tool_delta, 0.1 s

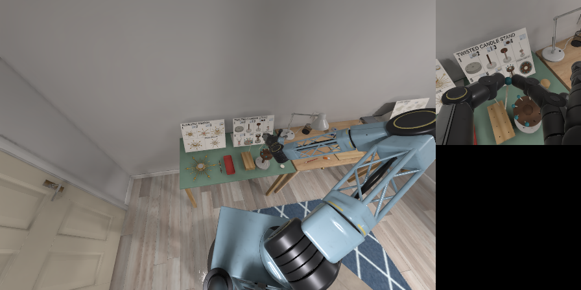R 386 801 696, 14 46 88, 95 19 -25, 8, tips 0 -17 175, 30 105 172, 0 14 177, -30 102 174. Base. Camera 2011, 0 79 61, 100 0 0

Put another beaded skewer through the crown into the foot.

R501553476497504512492t500511496i500500500m500481492r500506496 B500500500
